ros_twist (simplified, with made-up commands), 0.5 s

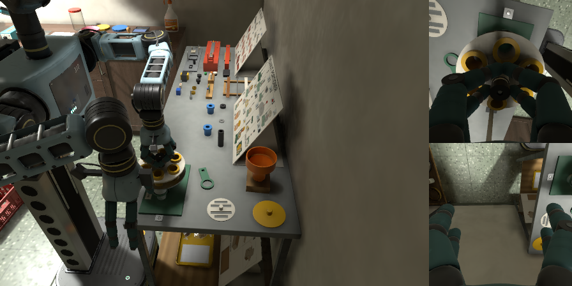R 404 -400 1147, 0 0 -100, 0 100 0, 112, tips 19 -66 131, 19 66 131, -19 66 131, -19 -66 131. L 385 -121 1031, 0 0 -100, -98 -18 0, 0, tips 19 7 127, 19 -3 125, -19 -20 131, -19 19 131. Base. Camera 588 -749 1631, -5 77 -64, 100 6 0

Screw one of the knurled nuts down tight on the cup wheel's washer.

right_twist: {linear: {x: 0.000, y: -0.001, z: 0.000}, angular: {x: 0.00, y: 0.00, z: 0.00}}
right_gripper: {position: 0.112}
right_thumb: {thumb_x: 0.000, thumb_y: 0.000, thumb_z: 0.000}
right_index: {index_x: 0.000, index_y: 0.000, index_z: 0.000}
right_middle: {middle_x: 0.000, middle_y: 0.000, middle_z: 0.000}
right_ring: {ring_x: 0.000, ring_y: 0.000, ring_z: 0.000}
left_twist: {linear: {x: -0.014, y: 0.000, z: -0.002}, angular: {x: 0.00, y: 0.00, z: -0.75}}
left_gripper: {position: 0.000}
left_thumb: {thumb_x: 0.000, thumb_y: 0.006, thumb_z: 0.004}
left_index: {index_x: 0.000, index_y: -0.007, index_z: 0.004}
left_middle: {middle_x: 0.000, middle_y: -0.012, middle_z: 0.006}
left_ring: {ring_x: 0.000, ring_y: 0.011, ring_z: 0.006}
cmd_vel: {linear: {x: 0.000, y: 0.000}, angular: {z: 0.000}}
